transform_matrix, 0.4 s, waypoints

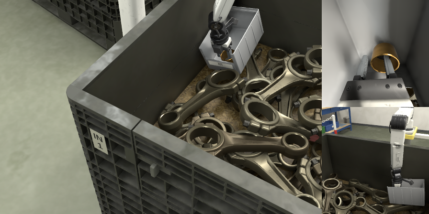R 380 55 102, 13 23 -97, 99 3 14, 36. Camera 954 -1147 1273, -40 53 -74, 83 56 -4
matrix: -0.061 0.989 0.132 0.380 0.974 0.030 0.226 0.055 0.219 0.143 -0.965 0.102; gripper: 0.036

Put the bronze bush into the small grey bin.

matrix: -0.060 0.998 0.015 0.361 0.982 0.056 0.183 0.038 0.181 0.026 -0.983 0.180
